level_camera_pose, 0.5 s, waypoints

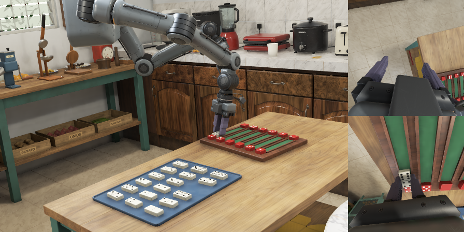R 141 570 1784, -23 97 -4, 62 11 -78, 26. L 235 377 2199, 41 91 8, 34 -7 -94, 94. Base. Camera 1434, -2 27 96, 100 8 0
R535643696477597496562511422026 L559594800541591508534493406094 B500500500

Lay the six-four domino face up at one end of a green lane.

R535644696484598487562500421000 B500499500
